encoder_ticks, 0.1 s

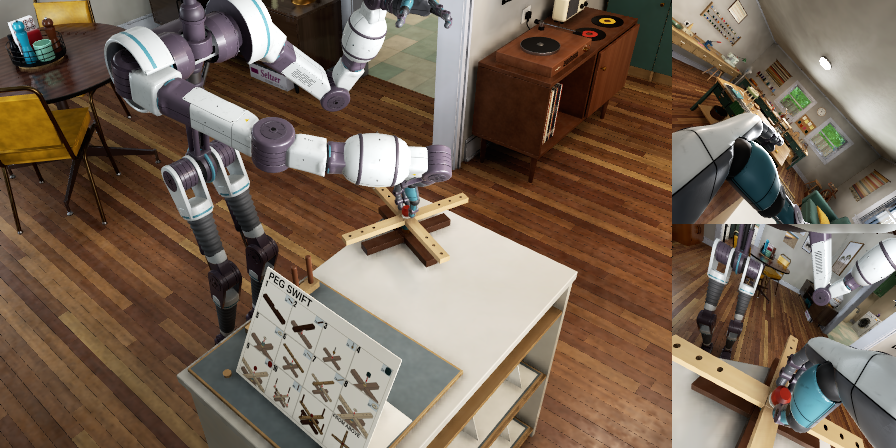R joints 86 -7 -88 37 112 -95 -111, 695 193 116, 1 -1 -100, -91 42 -2, 25, tips 22 36 154, 34 83 155, 9 80 155. L joints 17 38 47 131 68 -71 79, 518 488 562, 68 -72 -12, -73 -68 -2, 119, tips 21 14 152, 30 -130 154, 6 -130 154. Torso joints 554. Base. Camera 1613 -1044 1329, -54 55 -64, 74 67 -6
3029,1965,1050,2467,3320,969,780,25,22,36,154,34,83,155,9,80,155,2239,2483,2583,3538,2825,1242,2944,119,21,14,152,30,-130,154,6,-130,154,554,0,0,2048

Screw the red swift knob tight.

3029,1964,1050,2466,3320,970,779,7,24,61,145,32,67,150,8,68,149,2239,2483,2583,3538,2825,1242,2944,119,21,13,152,30,-130,154,6,-130,154,554,0,0,2048
